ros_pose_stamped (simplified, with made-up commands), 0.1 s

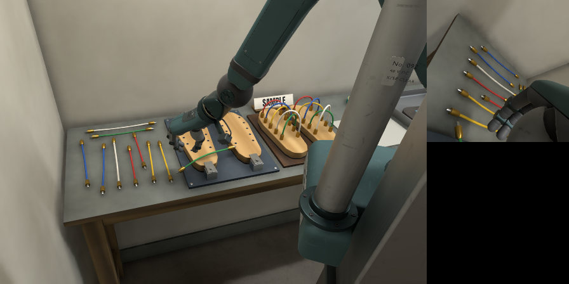R 179 488 87, 27 0 -96, -11 99 -3, 22, tips 15 28 124, 21 65 125, 4 65 125. Base. Camera -436 279 612, 77 18 -61, 27 -96 6
pose: {position: {x: 0.1786, y: 0.4881, z: 0.0866}, orientation: {x: -0.057, y: 0.989, z: -0.005, w: 0.134}}
gripper: {position: 0.0222}
thumb: {thumb_x: 0.0152, thumb_y: 0.0280, thumb_z: 0.1240}
index: {index_x: 0.0210, index_y: 0.0650, index_z: 0.1250}
middle: {middle_x: 0.0040, middle_y: 0.0654, middle_z: 0.1251}
base: {forward: 0.0000, left: 0.0000, turn_left: 0.000}

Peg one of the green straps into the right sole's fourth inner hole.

pose: {position: {x: 0.1798, y: 0.4858, z: 0.0841}, orientation: {x: 0.008, y: 0.995, z: 0.025, w: 0.098}}
gripper: {position: 0.0224}
thumb: {thumb_x: 0.0153, thumb_y: 0.0278, thumb_z: 0.1240}
index: {index_x: 0.0210, index_y: 0.0651, index_z: 0.1250}
base: {forward: 0.0001, left: 0.0000, turn_left: 0.000}
